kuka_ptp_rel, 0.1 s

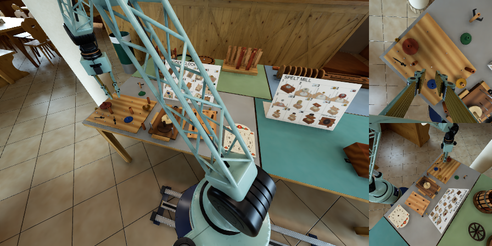R joints -17 41 84 0 56 24, 858 245 160, -2 -1 -100, -12 -99 1, 34. Torso joints 36. Base. Head -30 50. Camera 46 172 671, 55 -32 -77, -50 -87 0

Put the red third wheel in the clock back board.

PTP_REL {A1 -0.77, A2 1.81, A3 -3.10, A4 -0.44, A5 1.08, A6 1.29}
